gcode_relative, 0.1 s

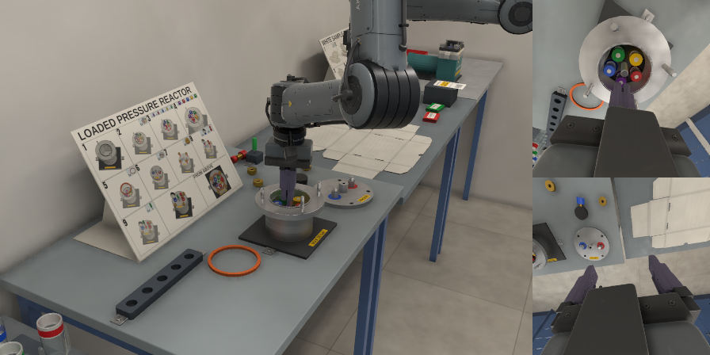R 201 -270 1100, 0 0 -100, 0 -100 0, 94. L 207 131 934, 0 0 -100, -96 -29 0, 3. Base. Camera -273 1154 1510, 42 -80 -43, -88 -47 1

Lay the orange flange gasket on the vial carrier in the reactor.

T2 G91 G1 X1.1 Y18.8 Z2.2 A-0.1 B-0.1 C-1.0 S25.6
